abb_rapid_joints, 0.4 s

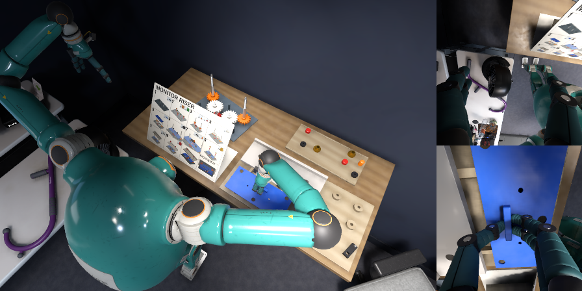R joints 86 94 -89 127 -91 66 58, 350 -333 882, -1 1 -100, -99 11 1, 6, tips 0 -14 144, 12 9 146, -12 9 146. L joints 148 104 -102 104 -61 115 -58, 332 410 1216, -1 -1 -100, 0 -100 1, 126, tips 0 75 145, 12 -74 147, -12 -74 147. Torso joints 466. Base. Camera -91 -404 1876, 46 28 -84, 48 -87 -3
T_ROB_R: MoveAbsJ [85.9,94.3,-89.3,127.5,-91.2,66.4,58.2], vmax, fine, tool0;
T_ROB_R: g_MoveTo 5.6;
T_ROB_R: Set_thumb [0.0,-13.8,144.3];
T_ROB_R: Set_index [11.5,8.9,145.8];
T_ROB_R: Set_middle [-11.5,8.9,145.9];
T_ROB_L: MoveAbsJ [148.3,104.3,-102.0,103.7,-60.9,114.9,-58.2], vmax, fine, tool0;
T_ROB_L: g_MoveTo 126.1;
T_ROB_L: Set_thumb [0.0,75.1,145.4];
T_ROB_L: Set_index [11.5,-74.0,146.6];
T_ROB_L: Set_middle [-11.5,-74.0,146.6];
Set_torso [465.7];
Set_base [0.0,0.0,0.0];

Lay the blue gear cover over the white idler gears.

T_ROB_R: MoveAbsJ [89.4,97.3,-85.9,128.7,-85.7,71.3,56.5], vmax, fine, tool0;
T_ROB_R: g_MoveTo 0.0;
T_ROB_R: Set_thumb [0.0,13.4,128.8];
T_ROB_R: Set_index [11.5,-12.9,134.4];
T_ROB_R: Set_middle [-11.5,-14.0,134.0];
T_ROB_L: MoveAbsJ [148.3,104.3,-102.0,103.7,-60.9,114.8,-58.3], vmax, fine, tool0;
Set_base [0.1,0.0,0.0];
